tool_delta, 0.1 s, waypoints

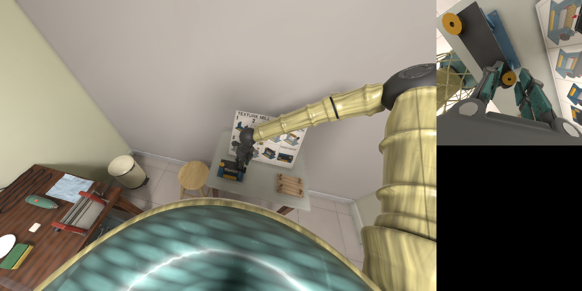R 141 741 457, 0 100 0, 84 0 54, 35. Camera 862, 0 78 62, 100 0 0

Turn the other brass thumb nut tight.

R500499499500500450500
